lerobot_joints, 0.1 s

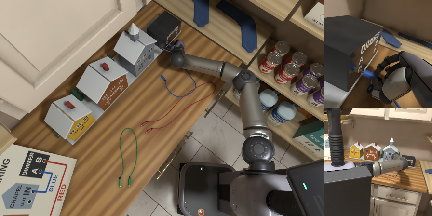R joints 71 89 96 74 38 70 -43, 394 -700 31, 43 -40 -81, -59 -80 9, 2, tips 14 28 91, 17 47 92, 6 38 53, -8 36 47. Torso joints 770. Base. Camera 434 -30 989, -2 -32 -95, -100 -8 5
{"j1.pos": 70.6, "j2.pos": 89.2, "j3.pos": 96.2, "j4.pos": 73.6, "j5.pos": 38.2, "j6.pos": 70.5, "j7.pos": -42.6, "grip.pos": 2, "thumb_x.pos": 14.3, "thumb_y.pos": 28.3, "thumb_z.pos": 90.8, "index_x.pos": 17.0, "index_y.pos": 47.2, "index_z.pos": 92.2, "middle_x.pos": 5.6, "middle_y.pos": 37.8, "middle_z.pos": 53.1, "ring_x.pos": -8.3, "ring_y.pos": 35.9, "ring_z.pos": 47.0, "t1.pos": 769.5, "forward.pos": 0.0, "left.pos": 0.0, "turn_left.pos": 0.0}

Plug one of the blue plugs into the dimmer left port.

{"j1.pos": 71.0, "j2.pos": 87.8, "j3.pos": 96.4, "j4.pos": 71.4, "j5.pos": 38.2, "j6.pos": 70.1, "j7.pos": -43.5, "grip.pos": 0, "thumb_x.pos": 15.7, "thumb_y.pos": 40.0, "thumb_z.pos": 85.1, "index_x.pos": 17.6, "index_y.pos": 36.0, "index_z.pos": 85.6, "middle_x.pos": 5.6, "middle_y.pos": 37.3, "middle_z.pos": 53.4, "ring_x.pos": -8.3, "ring_y.pos": 35.9, "ring_z.pos": 46.9, "t1.pos": 769.5, "forward.pos": 0.1, "left.pos": 0.0, "turn_left.pos": 0.0}
